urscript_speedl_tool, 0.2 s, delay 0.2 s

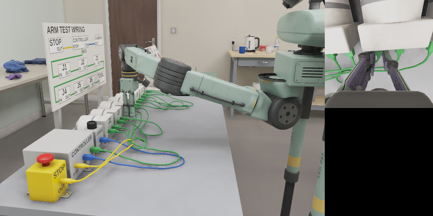R -135 344 1130, 0 100 0, 23 0 97, 15. Base. Camera 398, 0 28 96, 100 0 0

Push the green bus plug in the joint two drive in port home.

speedl(in_tool([0.025, 0.006, 0.001, 0.00, 0.05, -0.16]), a=5)
rq_move(255)
set_base([0.000, 0.000, 0.00])
